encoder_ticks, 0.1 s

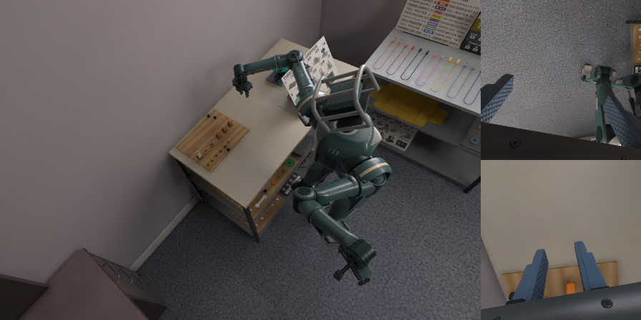R joints 78 108 -81 92 -93 87 135, 246 -657 167, -4 -11 -99, -48 87 -8, 34. L joints 104 -7 62 100 69 115 79, 314 475 379, 0 0 -100, 0 -100 0, 110. Torso joints 373. Base. Camera 601 585 1548, -9 -51 -85, -90 41 -15
2934,3282,1123,3091,992,3043,3584,34,3232,1966,2758,3190,2834,3358,2943,110,373,0,0,2048

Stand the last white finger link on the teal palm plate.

2914,3203,1144,3113,948,3018,3542,34,3233,1966,2758,3189,2834,3358,2943,110,373,0,0,2048
